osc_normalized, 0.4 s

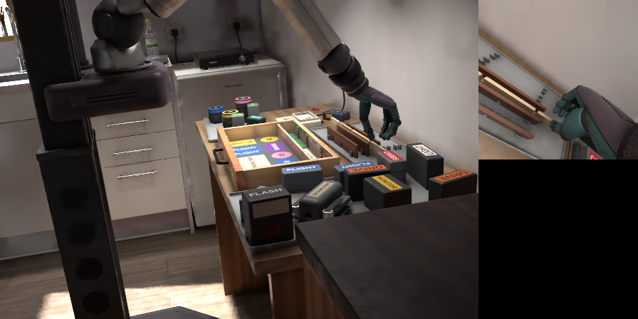R 652 -70 830, 0 0 -100, 100 -5 0, 13, tips 15 33 124, 20 61 125, 4 61 125, -13 62 121, -28 64 109. Base. Camera 68 -1181 1195, 19 93 -31, 97 -23 -10

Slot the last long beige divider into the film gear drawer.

[0.000, 0.009, -0.039, 0.005, -0.017, 0.064, 0.72, 0.000, 0.000, 0.000, 0.000, 0.000, 0.000, 0.000, 0.000, 0.000, 0.000, 0.000, 0.000, 0.000, 0.000, 0.000, 0.000, 0.000, 0.000]
